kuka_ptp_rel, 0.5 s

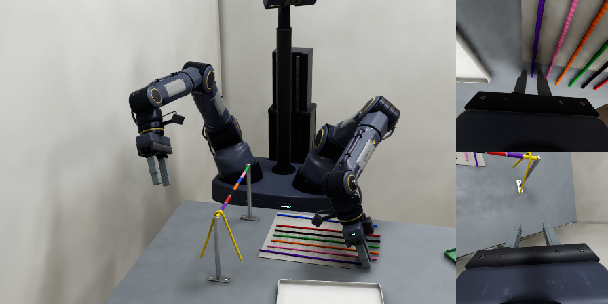R joints -23 43 -36 47 29 69 79, 686 -149 228, 45 35 -82, 89 -6 46, 45. L joints 21 47 26 68 -62 77 112, 590 379 18, 3 35 -93, -100 -6 -5, 21. Torso joints 379. Camera 1972 503 896, -87 -31 -38, -33 94 -3

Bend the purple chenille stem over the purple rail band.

L: PTP_REL {A1 -0.02, A2 0.08, A3 -0.06, A4 0.05, A5 -0.02, A6 -0.10, A7 0.09}
L: GRIP(0.0)
